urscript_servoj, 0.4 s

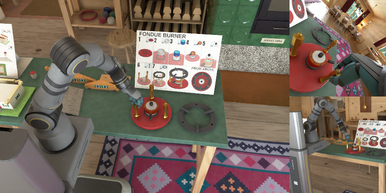R joints 83 29 54 128 106 -63 -42, 287 -261 109, 0 0 -100, -46 -89 0, 10, tips 13 23 104, 13 55 105, 6 36 60. Torso joints 572. Base. Camera -402 -422 936, 66 12 -74, 14 -99 -3
servoj([1.4553, 0.5066, 0.9373, 2.2271, 1.8444, -1.0993, -0.7326])
rq_move(222)
set_thumb([0.013, 0.023, 0.104])
set_index([0.013, 0.055, 0.105])
set_middle([0.006, 0.036, 0.060])
set_torso([0.572])
set_base([0.000, 0.000, 0.0000])

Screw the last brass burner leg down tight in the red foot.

servoj([1.4198, 0.5351, 0.9160, 2.1893, 1.8877, -1.1541, -0.6741])
rq_move(255)
set_thumb([0.013, 0.036, 0.101])
set_index([0.014, 0.042, 0.102])
set_middle([0.006, 0.036, 0.058])
set_base([0.000, 0.000, 0.0003])
